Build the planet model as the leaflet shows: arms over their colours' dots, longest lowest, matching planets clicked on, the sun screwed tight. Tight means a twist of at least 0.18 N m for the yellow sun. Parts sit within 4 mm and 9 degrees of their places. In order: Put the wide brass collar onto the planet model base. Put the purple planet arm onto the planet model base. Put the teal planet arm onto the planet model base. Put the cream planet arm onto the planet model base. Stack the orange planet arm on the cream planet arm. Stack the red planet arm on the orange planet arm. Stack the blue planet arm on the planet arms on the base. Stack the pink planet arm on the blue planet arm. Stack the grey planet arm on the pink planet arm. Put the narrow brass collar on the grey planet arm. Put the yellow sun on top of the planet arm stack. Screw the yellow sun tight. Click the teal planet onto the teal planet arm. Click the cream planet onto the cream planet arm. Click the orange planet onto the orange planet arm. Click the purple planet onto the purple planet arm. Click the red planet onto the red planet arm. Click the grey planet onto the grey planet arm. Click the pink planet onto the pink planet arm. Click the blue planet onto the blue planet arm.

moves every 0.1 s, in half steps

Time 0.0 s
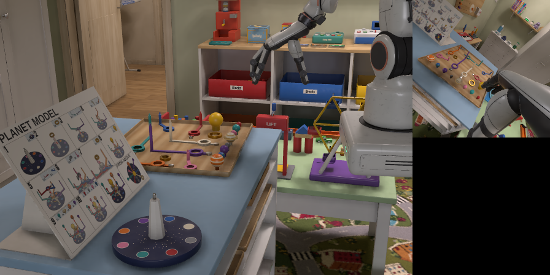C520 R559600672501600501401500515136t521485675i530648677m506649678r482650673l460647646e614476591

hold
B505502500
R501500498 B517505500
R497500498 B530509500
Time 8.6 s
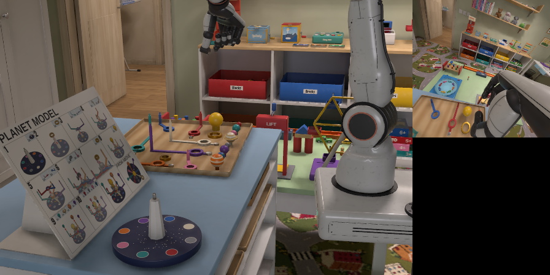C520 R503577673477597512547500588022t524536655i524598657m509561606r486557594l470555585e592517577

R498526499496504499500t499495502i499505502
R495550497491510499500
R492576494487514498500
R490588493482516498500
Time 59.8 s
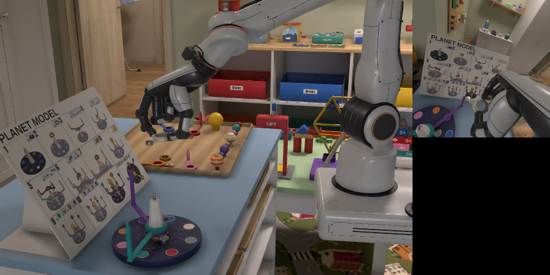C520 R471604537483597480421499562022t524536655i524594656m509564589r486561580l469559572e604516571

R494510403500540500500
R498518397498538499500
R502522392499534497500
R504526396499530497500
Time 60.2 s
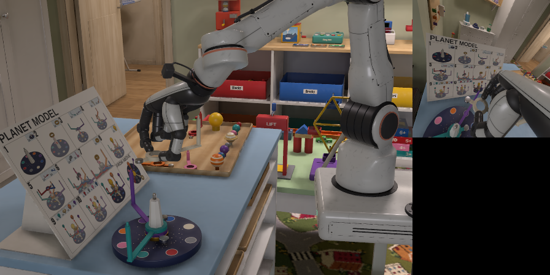C520 R470607514478596486442499581022t524536655i524594656m509564589r486561580l469559572e589518560

R505534401498528499500
R503540425498520499500
R502546458498510499500
R502540487497504498500
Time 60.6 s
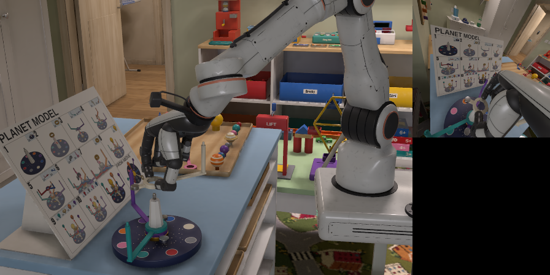C520 R470617500476596489453498588022t524536655i524594656m509564589r486561580l469559572e578523547

hold
R502502504
Rt501512496i501490497
Rt501508497i501494498
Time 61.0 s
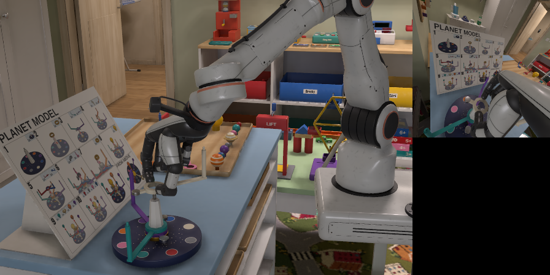C520 R470618500477596488453500588022t524536655i524594657m509564589r486561580l469559572e577523546

Rt501506498i501495499
hold
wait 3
R501498503
hold
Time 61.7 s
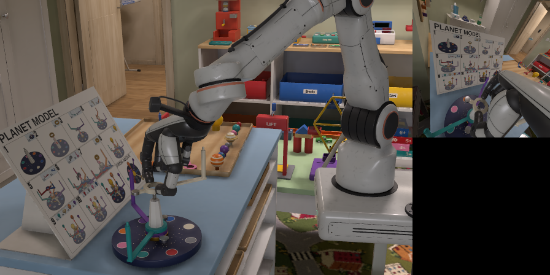C520 R470618501477597488453500588022t524536655i524595657m509564589r486561580l469559572e577523546

R502498504
hold
R501498503
hold
R501508503
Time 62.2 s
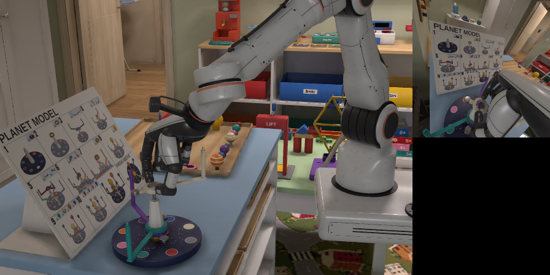C520 R470618501477597488453500588022t524536655i524595657m509564589r486561580l469559572e577523547

R501518503500498500500
R501532503
R502542504
R502552504
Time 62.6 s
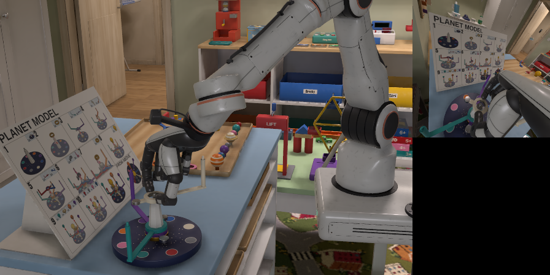C520 R470625501477597488452500588022t524536655i524595657m509564589r486561580l469559572e575524545

R502554501i501494497
R502552501t501508497i501492497
R502536501t501509497i501491497
R502524501t501511496i502490496
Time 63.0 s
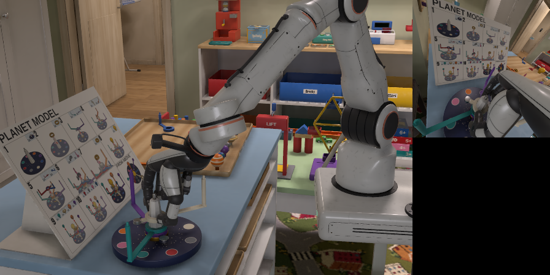C520 R470636501477597488452500588022t525536655i524594657m509564589r486561580l469559572e572526542

R502518501i502490496
R502508501
hold
R502498501t500508498i500493498
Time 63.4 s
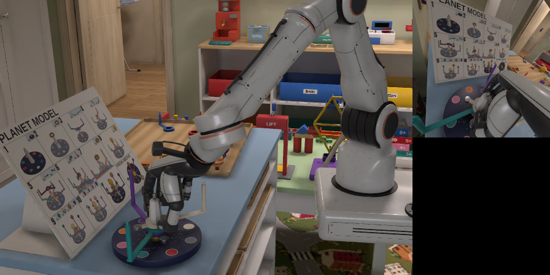C520 R470639501477597488452500588022t525536655i525594657m509564589r486561580l469559572e571527542

Rt500506498i500495498
hold
hold
Rt500503499i500497499
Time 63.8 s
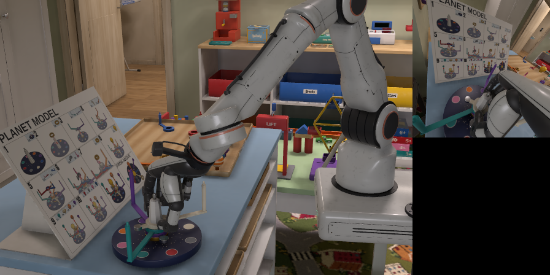C520 R470639501477597488452500588022t524536655i524595657m509564589r486561580l469559572e571527542

Rt500501500i500499500
Rt500499500i500501500
Rt500498500i500501500
Rt500498500i500502500
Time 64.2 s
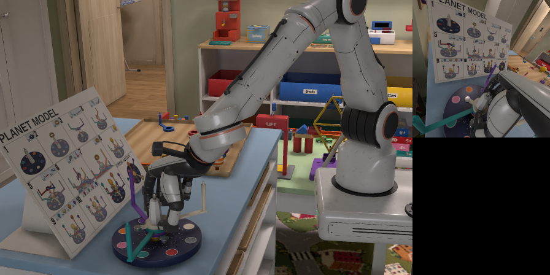C520 R470639501477597488452500588024t524534655i524596657m509564589r486561580l469559572e571527542

Rt500497500i500502500
Rt499495504i499507502m500499505r500499502l500499502
Rt499497503i499506502m500499508r500500505l501497507
Ri499503501m500499508r500498506l500498505
Rm500500509r500495507l502497505
